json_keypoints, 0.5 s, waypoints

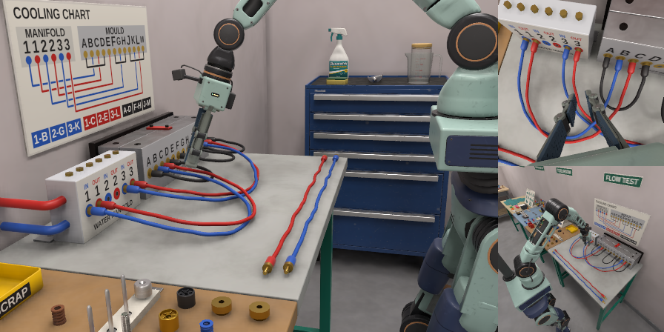R 616 99 119, 30 16 -94, 48 -87 1, 23. Base. Camera 185 1081 398, 28 -92 -28, -96 -28 -3
{"arm": {"points": [579.5, 80.0, 232.0, 605.6, 118.2, 119.2, 626.4, 80.7, 119.5]}, "base": [0.0, 0.0, 0.000]}

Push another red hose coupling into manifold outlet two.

{"arm": {"points": [476.7, 193.4, 231.4, 478.0, 239.6, 118.6, 515.2, 218.4, 118.5]}, "base": [-0.1, 0.0, 0.000]}
